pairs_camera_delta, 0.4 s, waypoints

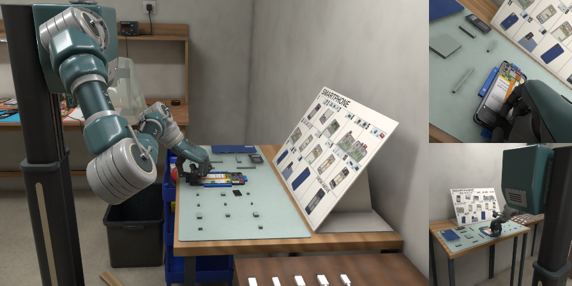R -60 106 1029, -2 92 38, 100 -2 10, 9, tips 17 29 107, 18 62 108, 6 44 72, -10 41 64, -21 39 58. Base. Camera 1306, 2 -94 -33

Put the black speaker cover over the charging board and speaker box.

position x=+0 y=+4 z=+1 rotation rx=+0.6 ry=-1.9 rz=-0.5 grip=-2 thumb thumb_x=+0 thumb_y=+1 thumb_z=-1 index index_x=+0 index_y=-2 index_z=-1 middle middle_x=+0 middle_y=+0 middle_z=+0 ring ring_x=+0 ring_y=+0 ring_z=+0 little little_x=+0 little_y=+0 little_z=+0 | base forward=+0 left=+0 turn_left=+0.0
